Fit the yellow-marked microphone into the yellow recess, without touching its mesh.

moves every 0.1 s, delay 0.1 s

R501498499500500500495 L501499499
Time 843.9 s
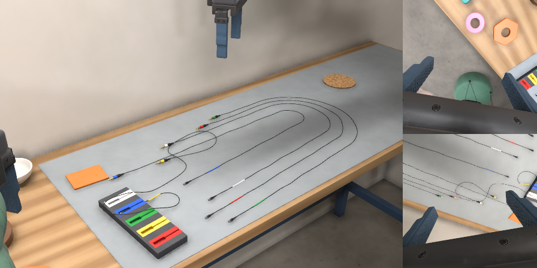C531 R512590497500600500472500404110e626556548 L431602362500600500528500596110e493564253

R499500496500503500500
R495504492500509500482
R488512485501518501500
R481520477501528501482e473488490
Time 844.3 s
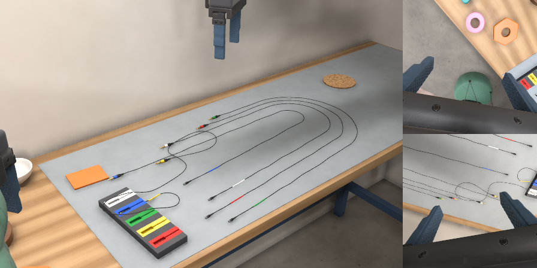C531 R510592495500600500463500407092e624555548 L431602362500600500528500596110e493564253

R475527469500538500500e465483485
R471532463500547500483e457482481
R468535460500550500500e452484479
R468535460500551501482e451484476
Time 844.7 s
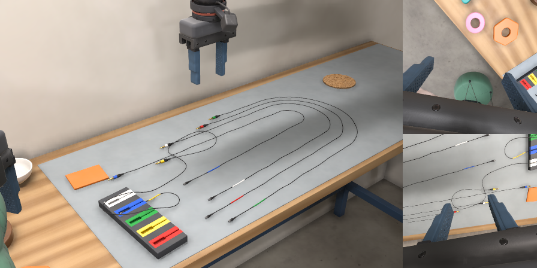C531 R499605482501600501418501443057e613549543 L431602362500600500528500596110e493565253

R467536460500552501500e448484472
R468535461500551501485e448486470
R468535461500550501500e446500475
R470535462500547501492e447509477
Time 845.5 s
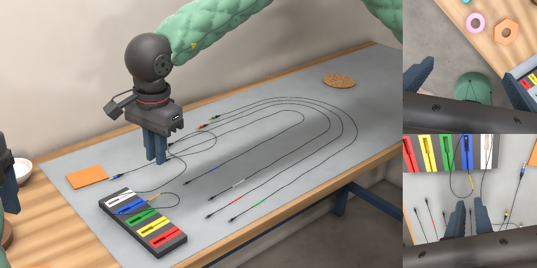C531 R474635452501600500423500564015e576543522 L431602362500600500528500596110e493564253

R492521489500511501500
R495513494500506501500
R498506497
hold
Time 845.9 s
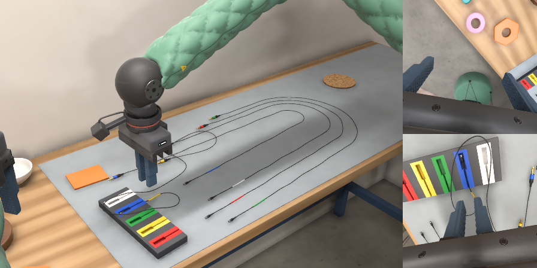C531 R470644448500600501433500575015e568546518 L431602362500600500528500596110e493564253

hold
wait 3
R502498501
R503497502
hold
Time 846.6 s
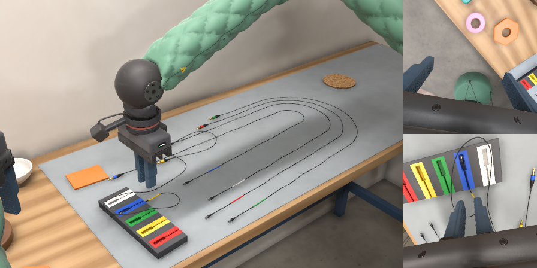C531 R470644448500600501433500574015e567546518 L431602362500600500528500596110e493564253

hold
hold
R500503500
R500507501
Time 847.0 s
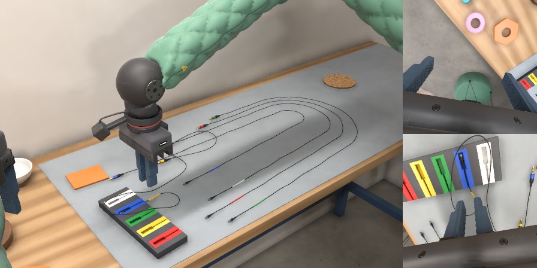C531 R470643448500600501433500574015e568546519 L431602362500600500528500596110e493564253

R501512502 L501498500
R501516502e490519503
R501517501e489521504
R501517501e489517501
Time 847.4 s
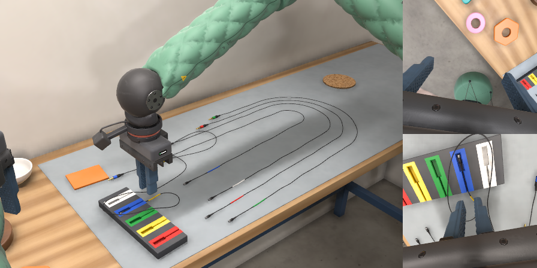C531 R470650449500600501433500574015e566549520 L431602362500600500528500596110e493564253

R501513501
R501512501
R501508500
R501505500
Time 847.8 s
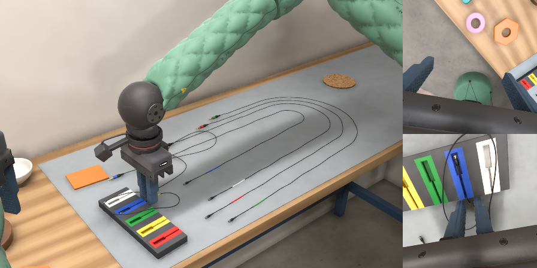C531 R470656449500600501433500574015e565553520 L431602362500600500528500596110e493564253

R501501500
hold
hold
R501498500500500500485
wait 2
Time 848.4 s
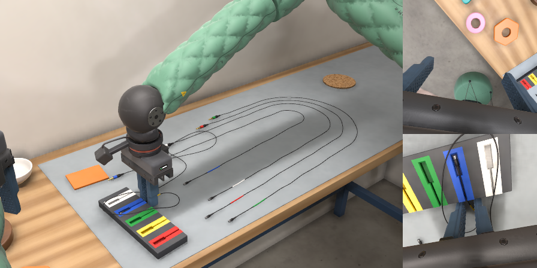C531 R470657449500600501433500574015e564554520 L431602362500600500528500596110e493564253

hold
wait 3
R501497501
R501494500
R501489499
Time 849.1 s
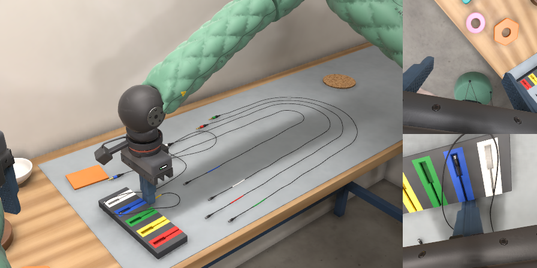C531 R470657449500600501433500574000e564554520 L431602362500600500528500596110e493564253

R499484498
R496480495
R493477492
R489476488e487495486
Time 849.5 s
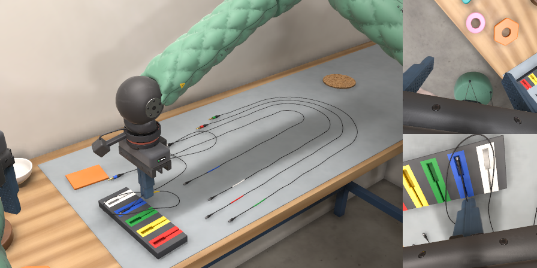C531 R469651448500600501433500574000e565552520 L431602362500600500528500596110e493564253

R486476487e485494483
R486476486e485495483
R489477485e486497485
R497480485e489497488
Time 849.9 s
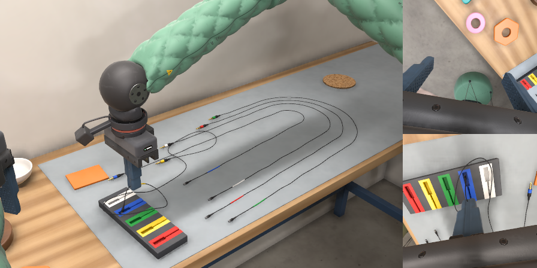C531 R463641443500600501433500574000e561548514 L431602362500600500528500596110e493564253

R505484484e493496491
R515489480e495496493
R521494477e496496493
R522498478
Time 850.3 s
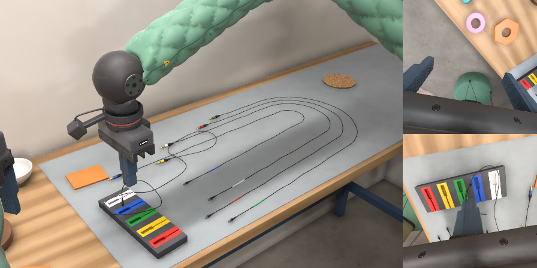C531 R465635435500600501433500574000e561544511 L431602362500600500528500596110e493564253

R520500480
R515503486
R510504491
R505505496
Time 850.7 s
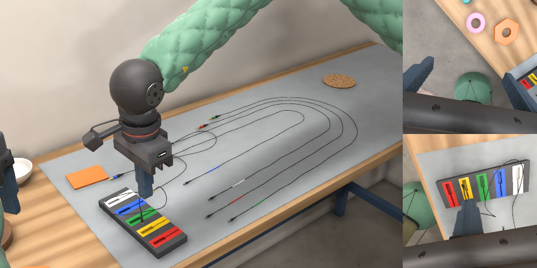C531 R472635427500600501433499574000e561541509 L431602362500600500528500596110e493564253

R503505498
R501503500
R501501501
R501500501
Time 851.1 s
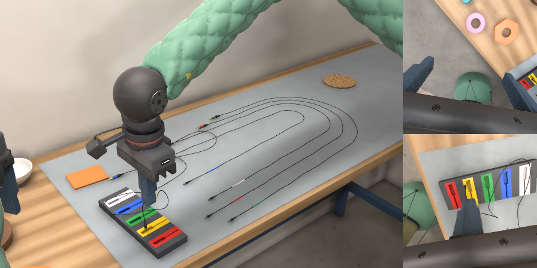C531 R473638426500600501433500574000e560542509 L431602362500600500528500596110e493564253

hold
hold
hold
hold
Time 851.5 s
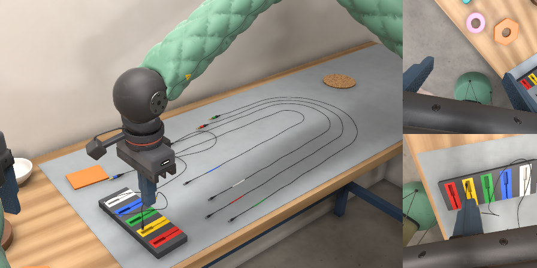C531 R473638426500600501433500574000e560542509 L431602362500600500528500596110e493564253

hold
hold
hold
hold
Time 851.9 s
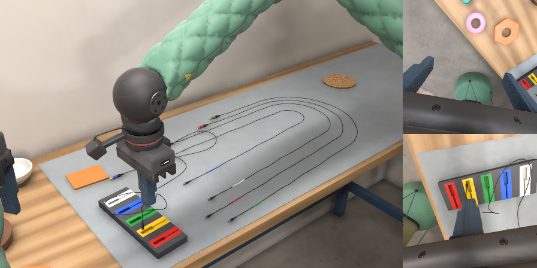C531 R473638426500600501433500574000e560542509 L431602362500600500528500596110e493564253

R502499502
R502500503
R501501503
R501503502
R502505502
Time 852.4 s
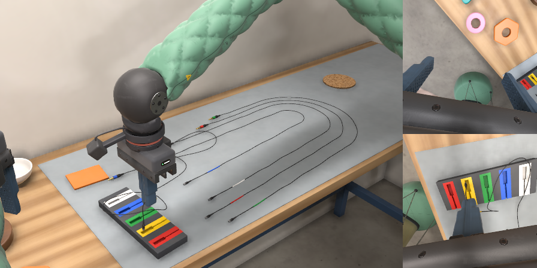C531 R473639427500600501433500574000e560543510 L431602362500600500528500596110e493564253

R504507503
R508506506
R512506509e503504506
R514506511
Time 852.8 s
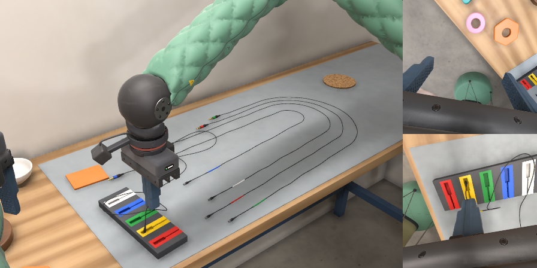C531 R475642428500600501433500574000e561544511 L431602362500600500528500596110e493564253

R515508512
R514511511
R512513509
R509514508
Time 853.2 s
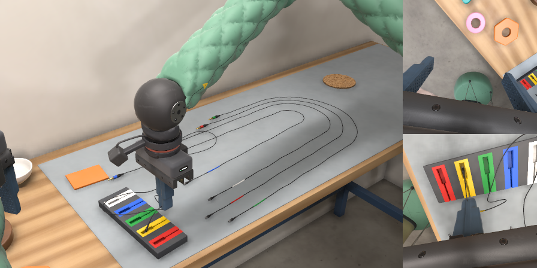C531 R481647433500600501433500574000e565545515 L431602362500600500528500596110e493564253

R507513506
R505510504
R504506502
R503503501
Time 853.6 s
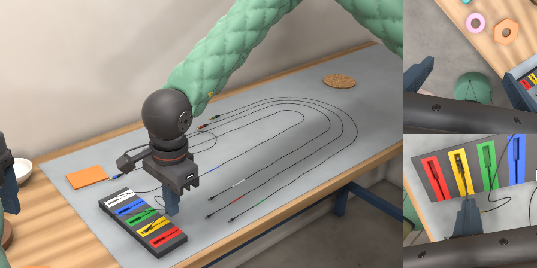C531 R483652435500600501433500574000e565548518 L431602362500600500528500596110e493564253

hold
hold
hold
hold
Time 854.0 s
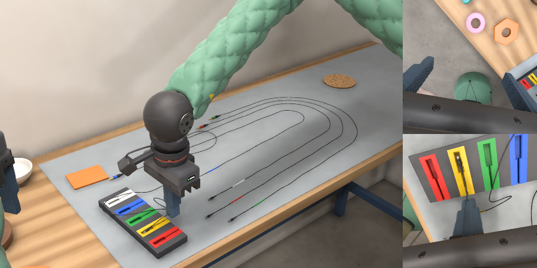C531 R483653435500600501433500574000e565548518 L431602362500600500528500596110e493564253

R501500501
R501502501
R501504501
R501506501
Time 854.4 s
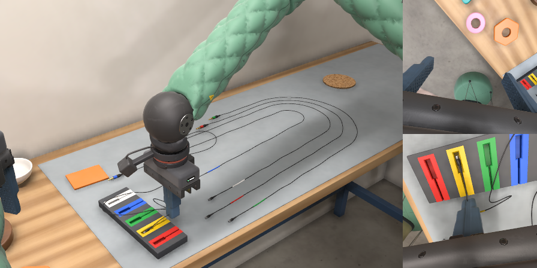C531 R483654435500600501433500574000e565548518 L431602362500600500528500596110e493564253

R500505501e493505497
R500504500
R500502499
R500502499
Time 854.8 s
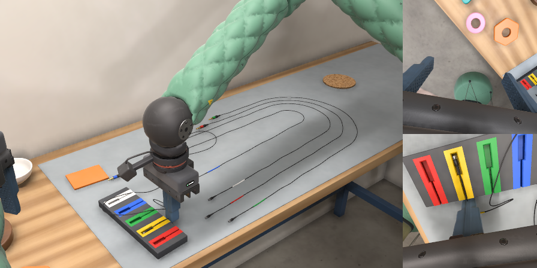C531 R483656435500600501433500574000e564549517 L431602362500600500528500596110e493565253

R500500499
R500500499
hold
hold
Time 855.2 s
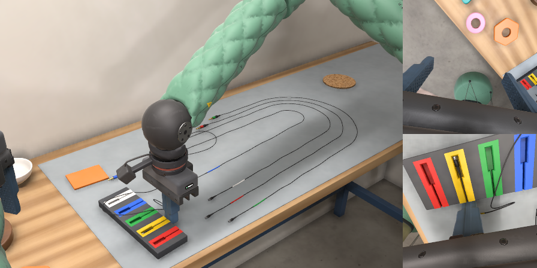C531 R482657435500600501433500574000e564549517 L431602362500600500528500596110e493564253

hold
hold
hold
hold
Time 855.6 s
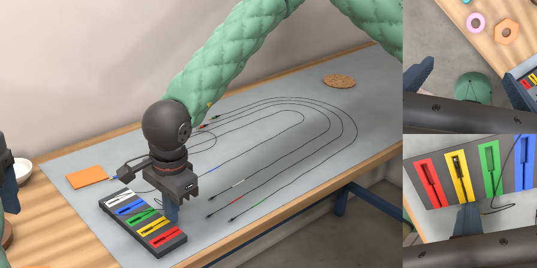C531 R482657435500600501433500574000e563549517 L431602362500600500528500596110e493564253

hold
R501498500
hold
R502498501
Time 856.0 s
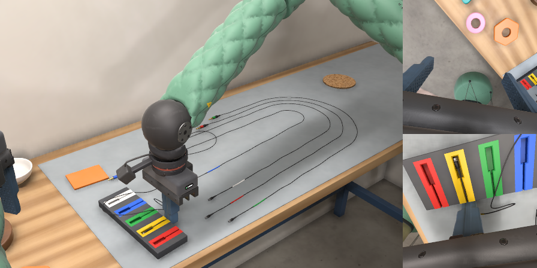C531 R482657434500600501433500574000e563549517 L431602362500600500528500596110e493564253

R503499502
hold
R502499501
hold
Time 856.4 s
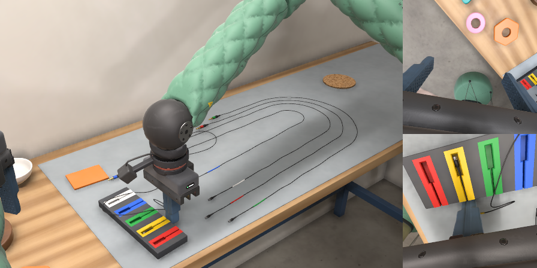C531 R483657435500600501433500574000e564549517 L431602362500600500528500596110e493564253

hold
hold
R502498501500500500512
hold
hold
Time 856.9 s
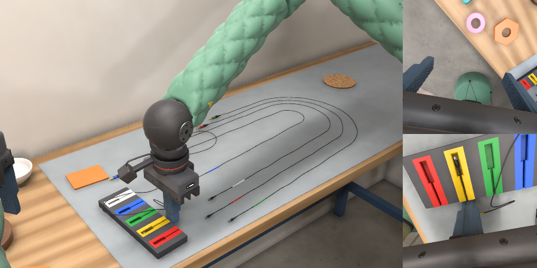C531 R483657435500600501433500574003e564549517 L431602362500600500528500596110e493564253

R501499500
R501498500
R501496500
R500491500500500500504
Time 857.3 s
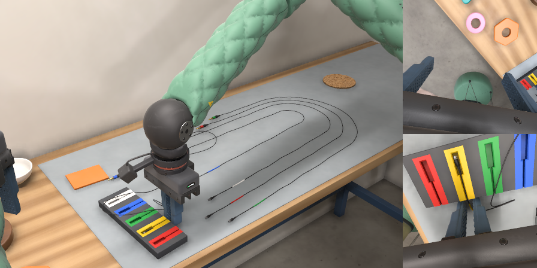C531 R483656435500600501433500574012e564549517 L431602362500600500528500596110e493564253

R500485500
R499478498499500501521
R496470496e499492494
R493464494500500500519
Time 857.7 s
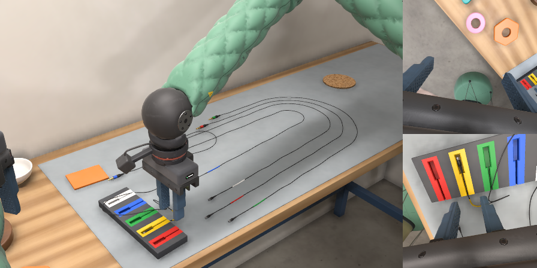C531 R482650434500600500433500574033e566548518 L431602362500600500528500596110e493564253

R492461492
R493466492500500500507
R495474495
R498484498
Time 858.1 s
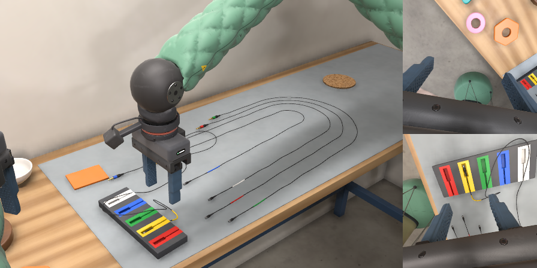C531 R479635431500600500433500574060e567542515 L431602362500600500528500596110e493564253

hold
hold
hold
hold
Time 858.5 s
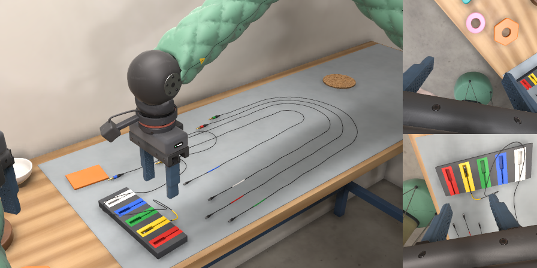C531 R478633431500600500433500574060e567540514 L431602362500600500528500596110e493564253

hold
hold
hold
hold
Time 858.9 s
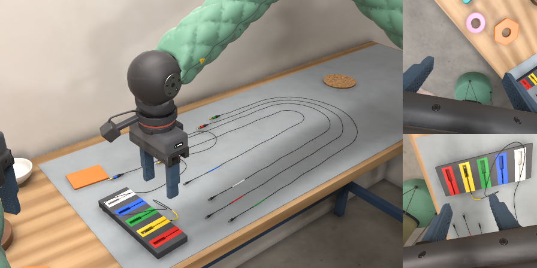C531 R478633431500600500433500574060e567540514 L431602362500600500528500596110e493564253

hold
hold
hold
hold
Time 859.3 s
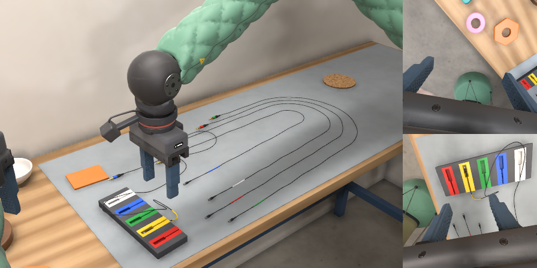C531 R478633431500600500433500574060e567540514 L431602362500600500528500596110e493564253

done
